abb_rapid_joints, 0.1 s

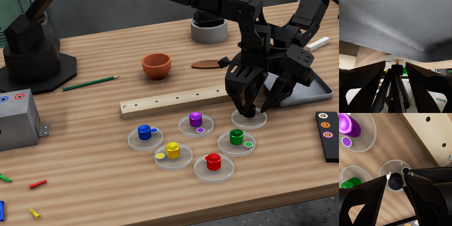R joints 53 49 50 0 82 2, 398 -24 752, -1 -1 -100, -78 63 0, 31. L joints 56 29 108 -1 -12 1, 381 0 742, 46 -68 -58, 83 56 0, 36. Camera 1090 -263 1258, -81 10 -57, 18 98 -9
T_ROB_R: MoveAbsJ [52.8,48.9,49.5,-0.1,82.2,1.7], vmax, fine, tool0;
T_ROB_R: g_MoveTo 31.3;
T_ROB_L: MoveAbsJ [55.5,29.4,107.8,-1.3,-12.0,1.0], vmax, fine, tool0;
T_ROB_L: g_MoveTo 36.0;

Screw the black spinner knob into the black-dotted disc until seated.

T_ROB_R: MoveAbsJ [52.8,48.9,49.2,0.0,82.4,-18.6], vmax, fine, tool0;
T_ROB_R: g_MoveTo 31.6;
T_ROB_L: g_MoveTo 36.4;
